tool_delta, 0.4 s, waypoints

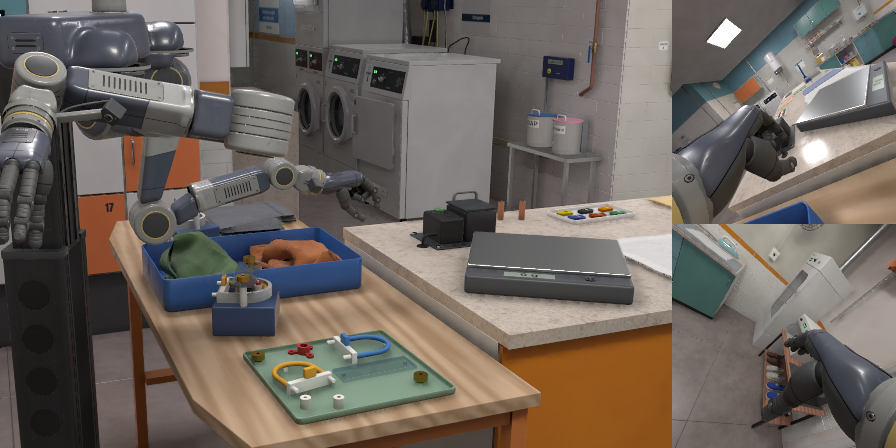R -362 274 970, 0 94 -34, 13 -34 -93, 96, tips 15 -12 123, 21 106 124, 4 106 125, -13 107 122, -28 104 102. L 79 488 1965, 55 81 20, -74 58 -33, 17, tips 15 -24 124, 15 -70 125, 7 -44 75, -10 -40 66, -22 -39 59. Base. Camera 699, 0 26 97, 100 -1 0

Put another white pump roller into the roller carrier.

R500500500 L651537481500523551501t500499500i500501500m500500500r500500500l500500500 B500500500
